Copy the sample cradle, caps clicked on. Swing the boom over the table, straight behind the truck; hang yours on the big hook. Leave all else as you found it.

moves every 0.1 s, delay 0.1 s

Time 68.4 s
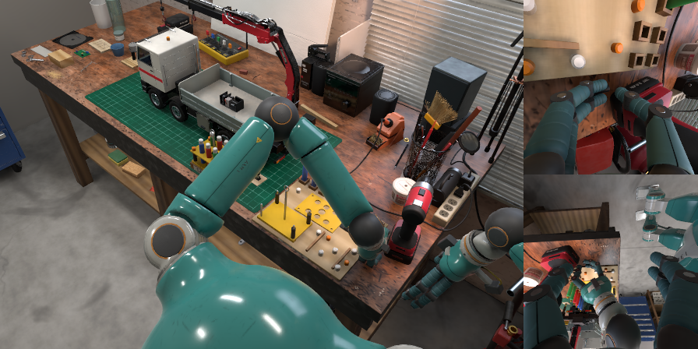C543 R584684370475594523434500425110t500436646i512563647m488563647e630641289 L574721412535585540556447564011t500515645i512487646m488487646e507627427

L493501492m500498501
L494501492i500498501m500498501
L493501492
L493501492i500497501
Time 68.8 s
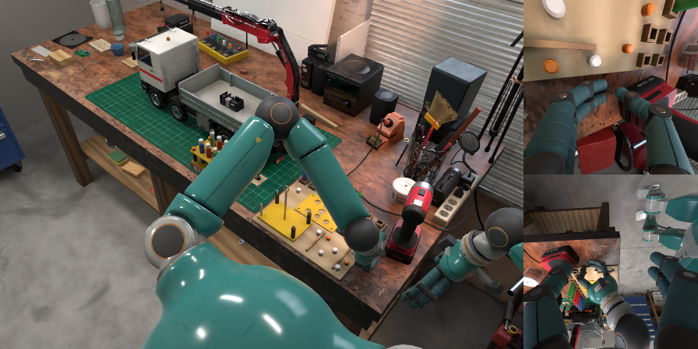C543 R584684370475594523434500425110t500436646i512563647m488563647e630641289 L571721409535585540555447564011t500515645i512487646m488486646e507626426

L493501492
L493501492
L493501492i500497501e501496497
L493501492i500497501e502496495
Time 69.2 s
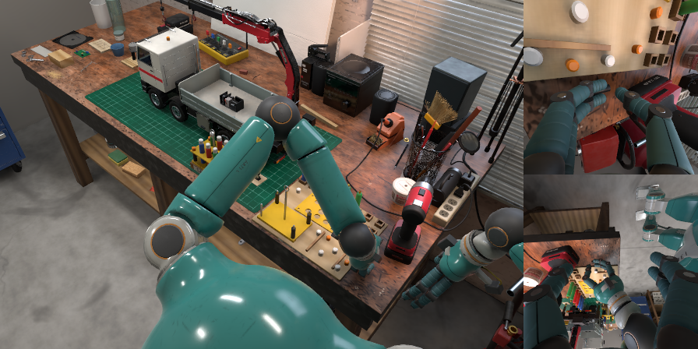C543 R584684370475594523434500425110t500436646i512563647m488563647e630641289 L568721405535585539556447564012t500515645i512486647m488486647e507626425

L493500493
L493500493
L495500492
L497501491
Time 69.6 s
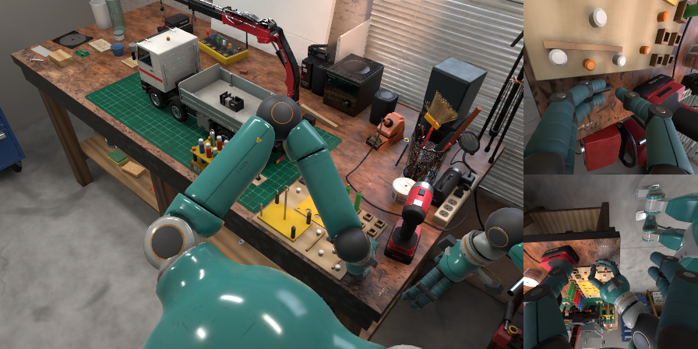C543 R584684370475594523434500425110t500436646i512563647m488563647e630642289 L565721402535585539555447564013t500515645i512485647m488486647e508625424

L502501491
L506501492
L507501494
L505501496
